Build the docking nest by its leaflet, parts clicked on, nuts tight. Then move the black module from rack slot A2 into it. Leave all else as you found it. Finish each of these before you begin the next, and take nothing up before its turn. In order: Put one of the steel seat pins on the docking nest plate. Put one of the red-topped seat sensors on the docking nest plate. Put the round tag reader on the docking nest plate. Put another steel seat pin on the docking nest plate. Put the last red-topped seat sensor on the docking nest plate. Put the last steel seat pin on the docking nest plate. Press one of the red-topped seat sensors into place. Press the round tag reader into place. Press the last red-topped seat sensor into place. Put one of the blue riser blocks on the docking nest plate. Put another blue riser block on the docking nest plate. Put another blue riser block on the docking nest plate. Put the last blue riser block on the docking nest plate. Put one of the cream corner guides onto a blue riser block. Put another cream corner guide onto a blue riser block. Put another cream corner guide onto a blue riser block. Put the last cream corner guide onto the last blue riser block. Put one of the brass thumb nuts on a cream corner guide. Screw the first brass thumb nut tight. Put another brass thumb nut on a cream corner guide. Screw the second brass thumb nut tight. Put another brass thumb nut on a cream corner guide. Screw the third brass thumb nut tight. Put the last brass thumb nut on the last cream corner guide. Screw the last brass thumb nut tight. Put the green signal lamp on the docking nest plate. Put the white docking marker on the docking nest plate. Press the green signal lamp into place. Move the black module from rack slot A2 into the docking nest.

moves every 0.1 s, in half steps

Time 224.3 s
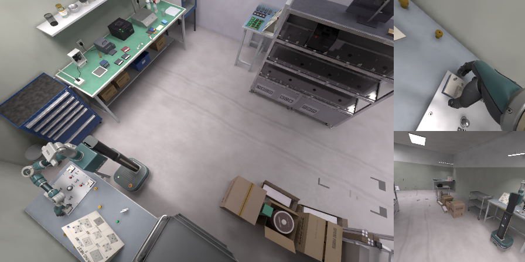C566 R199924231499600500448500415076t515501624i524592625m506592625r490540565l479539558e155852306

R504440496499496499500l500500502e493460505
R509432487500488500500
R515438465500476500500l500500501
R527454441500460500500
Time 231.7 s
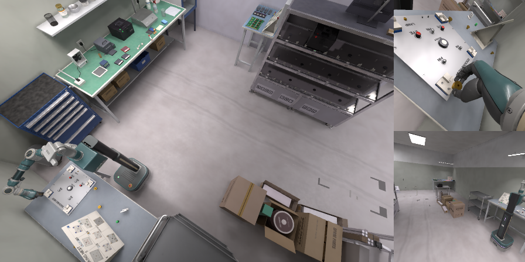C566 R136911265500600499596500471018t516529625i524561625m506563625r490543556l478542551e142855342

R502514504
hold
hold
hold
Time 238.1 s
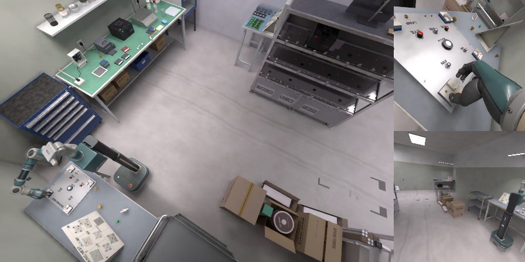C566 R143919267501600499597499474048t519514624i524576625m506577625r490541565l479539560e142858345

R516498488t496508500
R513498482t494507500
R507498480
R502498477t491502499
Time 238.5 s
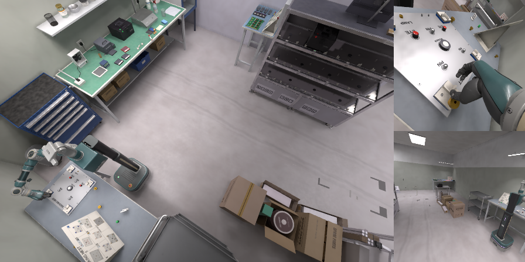C566 R146919264501600499597499474038t520523624i524576625m506577625r490541565l479539560e143859343

R495498479t491498500
R489500485t492495500
R487500491500500503500t494492500
R484500494t496491500
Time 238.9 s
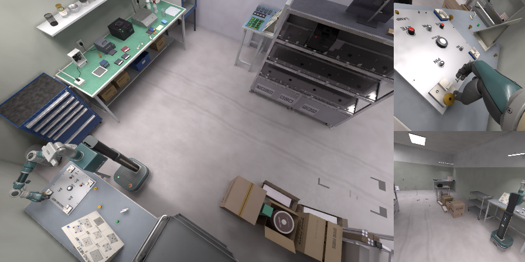C566 R144919260500600499597500474037t511524623i524576625m506577625r490541565l479539560e143859339

R483498498t499490501
R482498502500500500500t501490501
R484500509t503491501e500492497
R487500515t505492501e499494501
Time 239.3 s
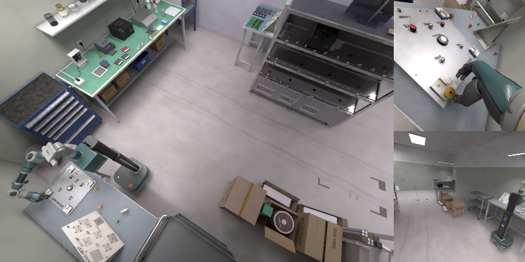C566 R141919260500600499597499474045t508517624i524576625m506577625r490541565l479539560e143858338

R490498518t507495501
R497498519t507498501
R501498520t507501501
R505498518t506503500
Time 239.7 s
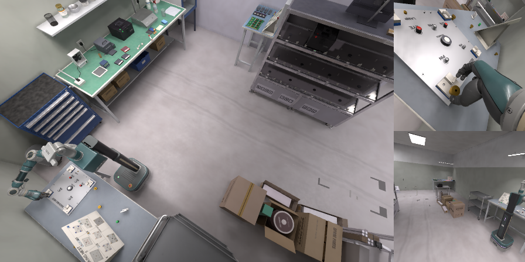C566 R139919265500600499597500474051t516511625i524576625m506577625r490541565l479539560e143858341

R511498515t503505500
R515500513t502506500
R519500509t500506500
R519498503t499506499
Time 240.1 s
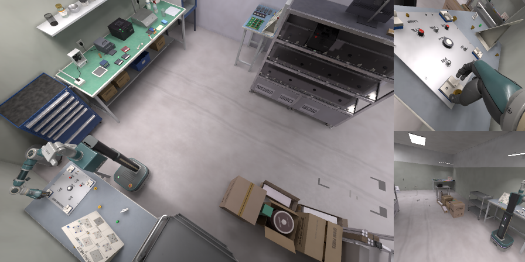C566 R141919267500600499597500474049t518513625i524576625m506577625r490541565l479539560e142858344

R520498499t499507499
R521498495t498508499
R519498490t497508499
R518496486t496508499
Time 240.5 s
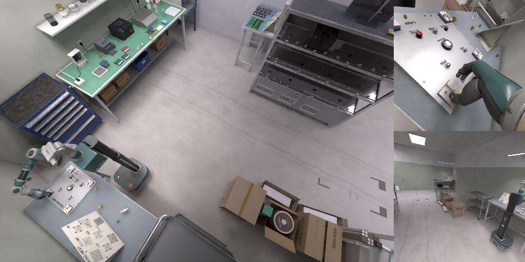C566 R144919266500600500597500474045t520517624i524576625m506577625r490541565l479539560e142858345

R513496482t494507499
R506498478t493505500
R500498479t492501500
R495500482t492497500
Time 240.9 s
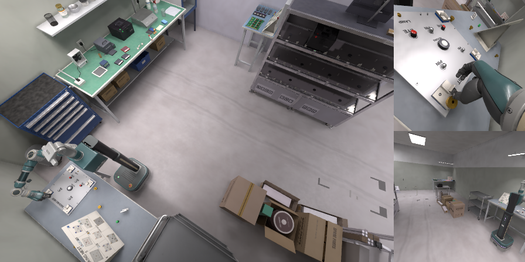C566 R146919262500600499597500474036t516526624i524576625m506577625r490541565l479539560e143858342

R489500485t493494500
R487500488501500501500t494492501
R484498494t496490501
R482498500t499489501
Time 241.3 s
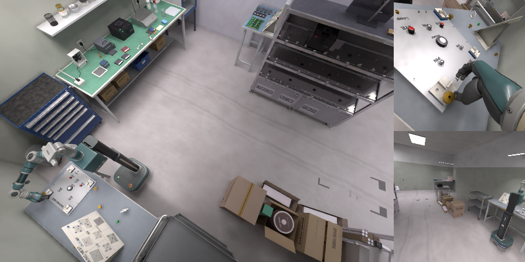C566 R143919260500600500597500474039t509523624i524576625m506577625r490541565l479539560e143859338

R483498504t501489501
R486500506t504490501
Rt505492501
Rt506495500
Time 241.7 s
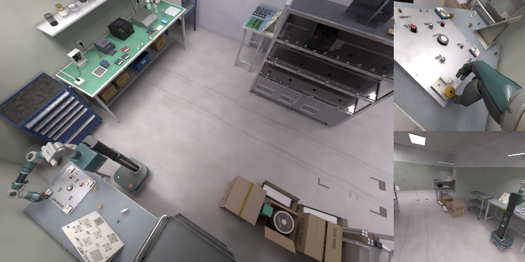C566 R140919261500600500597500474048t510514624i524576625m506577625r490541565l479539560e143859338

Rt507497500
Rt507499500
Rt507501500
Rt507502501
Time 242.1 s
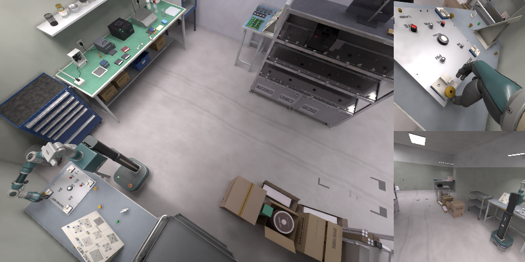C566 R140919261500600500597500474049t512512624i524576625m506577625r490541565l479539560e143859338

Rt507503501
R502498504t508504500
R499498510t508505500
R495498514t508506500
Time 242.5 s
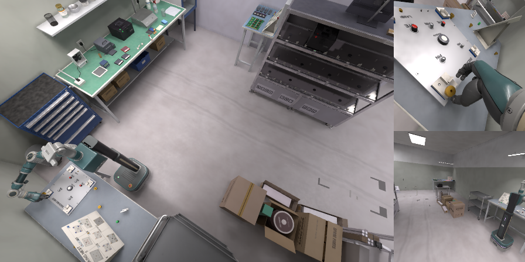C566 R139919261500600500597500475048t513513624i524576625m506577625r490541565l479539560e143859338

R497498519t509506500
R501498520t509507500
R507498522t508508500e497494516
R512498519
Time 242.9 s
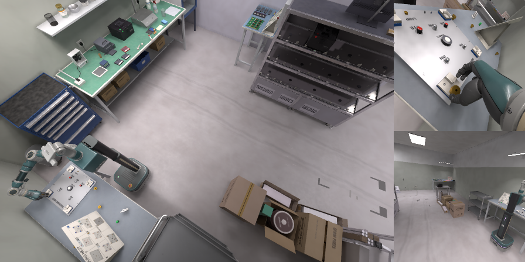C566 R139919265500600500597500474047t519514625i524576625m506577625r490541565l479539560e143858341

R516498515t504509499
R518500510t501509499
R519500506t499508499
R520500502t496505499
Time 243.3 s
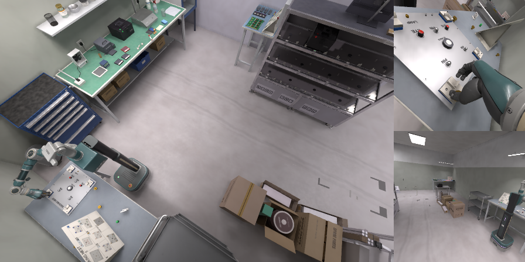C566 R142919267500600500597500474040t522522624i524576625m506577625r490541565l479539560e142858344

R518498498t495502499
R517498493t494500500
R515498489t494499500
R512498487t493497500
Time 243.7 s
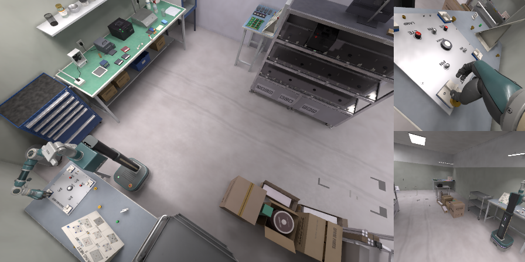C566 R145919266500600500596500474039t520523624i524576625m506577625r490541565l479539560e142858344

R508498483t493496500
R503498481t492496500
R499500480t491494500
R491500484t491493500
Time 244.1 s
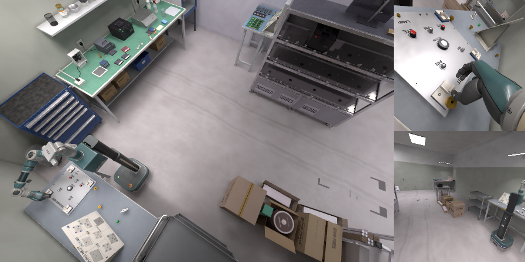C566 R146919263500600500596500474038t517524623i524576625m506577625r490541565l479539560e143858341

R487500488t492491501
R484500491t495490501
R483500498t498489501
R482500502t501490501
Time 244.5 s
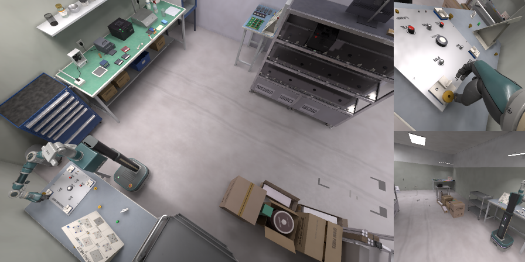C566 R143919260500600500597500474042t509519624i524576625m506577625r490541565l479539560e143859338

R485498508t503491501
R488498511t505494501
R491498513t506498500
R495498514t506501500
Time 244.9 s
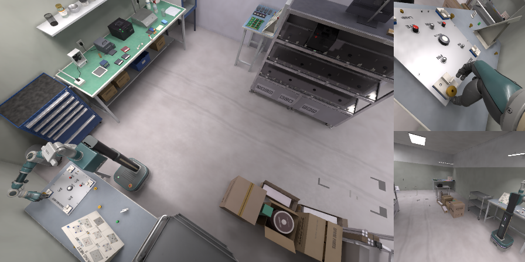C566 R139919262500600500597500474051t512510625i524576625m506577625r490541565l479539560e143859339

R498498517t506503500
R504498517t504505500
R507500517t503506500
R514500515t503507500
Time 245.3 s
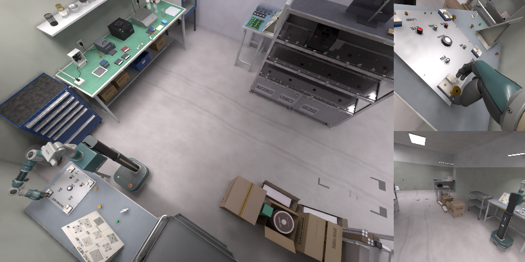C566 R139919265500600500597500474049t516512625i524576625m506577625r490541565l479539560e143858342

R516498512t502507499e498496514
R519496509t501507499e498494511
R521496503t500508499e499496504
R521498497t499509499
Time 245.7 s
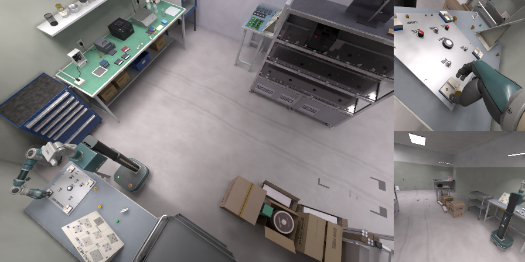C566 R142919267500600500597500474048t518514624i524576625m506577625r490541565l479539560e142857345

R519498493
R518498489t497509500
R516498485t496507500
R513498482t494505500
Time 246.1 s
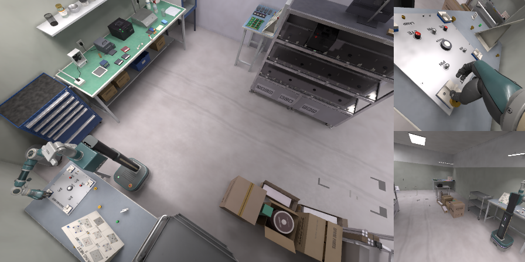C566 R145919265500600500596500474039t520522624i524576625m506577625r490541565l479539560e142858344

R506498481t493502500
R499500480t493499500
R493500483t493496500
R491500486t494494500
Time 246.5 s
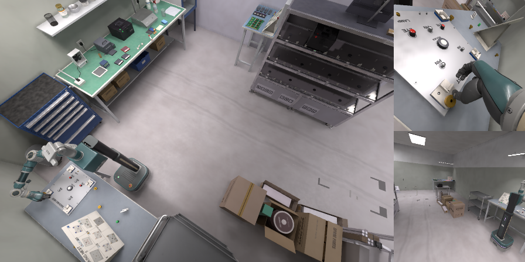C566 R145919262500600500597500474036t515526624i524576625m506577625r490541565l479539560e143858340

R488500489t496492500
R484500494t497490500
R482498500t499490500
R483498504t501489501
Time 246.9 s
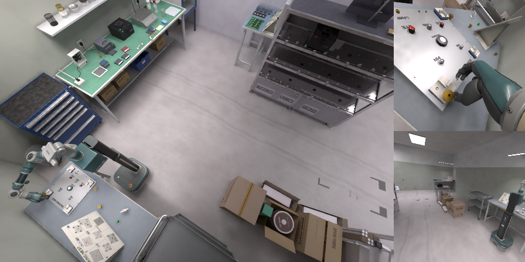C566 R142919260500600500597500474040t510522623i524576625m506577625r490541565l479539560e143859338

R484500509t503490501
R488500513t505491501
R490500518t506493501
R495498517t508496501
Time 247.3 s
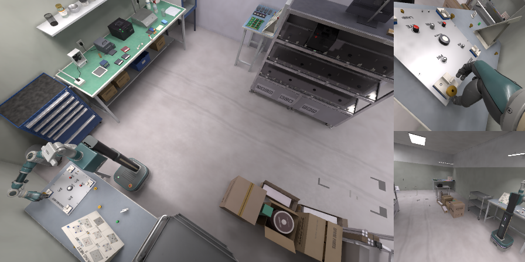C566 R139919262500600500597500474051t511511624i524576625m506577625r490541565l479539560e143858339

R501498520t508500501
R507498517t505503500
R511498515t503505500
R513498512t501506500
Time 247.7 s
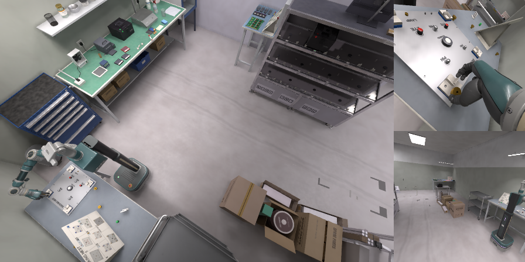C566 R140919266500600500597500474050t518512625i524576625m506577625r490541565l479539560e143858342

R516498509t499506500
R519498506t499506500
R520498502t498507500
R521498497t498508499
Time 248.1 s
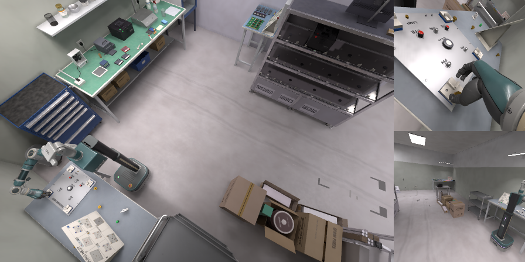C566 R143919267500600500597500474048t518514625i524576625m506577625r490541565l479539560e142858345

R519498490t497508499e500496492
R518498486t496508499
R513498482t495507499
R507498480t493505499
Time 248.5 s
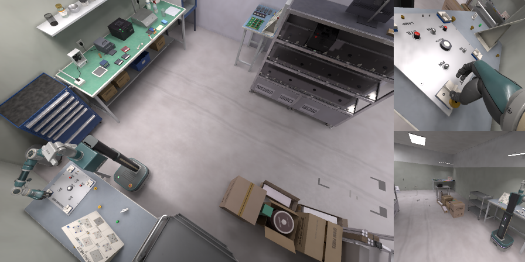C566 R145919265500600500596500474039t520522624i524576625m506577625r490541565l479539560e142858344

R502498480t492502499
R496498480t492498500
R491500486t494495500
R490500491t497494501
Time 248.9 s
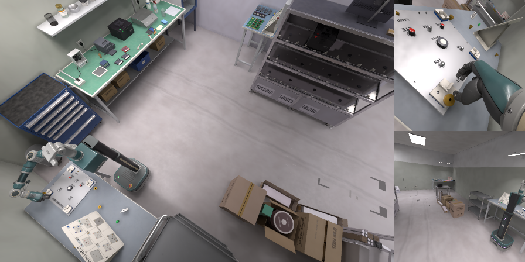C566 R144919261500600500597500474037t512525623i524576625m506577625r490541565l479539560e143858340

R488498495t499493501
R484498497t499491501
R483500501t501490501
R483500507t502489501
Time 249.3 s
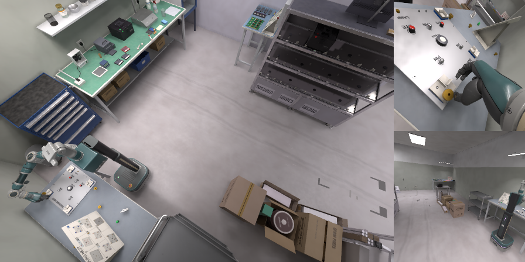C566 R142919260500600500597500474040t510522623i524576625m506577625r490541565l479539560e143858338

Rt504490501
Rt505491501
Rt507492501
Rt508493501
